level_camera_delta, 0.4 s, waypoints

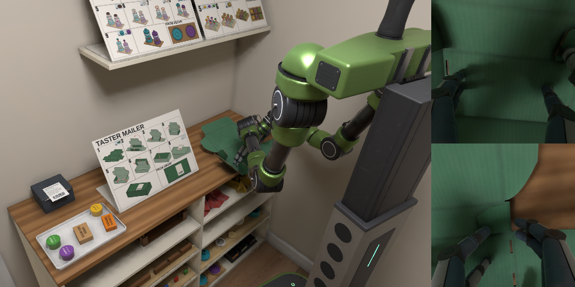R 265 952 1440, -23 94 26, 75 0 66, 41, tips 0 -31 146, 12 27 147, -12 28 147. L 219 968 1319, -9 99 8, 74 1 67, 126, tips 0 76 145, 12 -73 146, -12 -75 146. Base. Camera 1845, 4 56 83, 100 -6 0

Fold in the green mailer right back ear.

R550450509496500497499t500501500i500500500m500500500 L500511499500500500492t500496502i500500500m500516505 B500500500
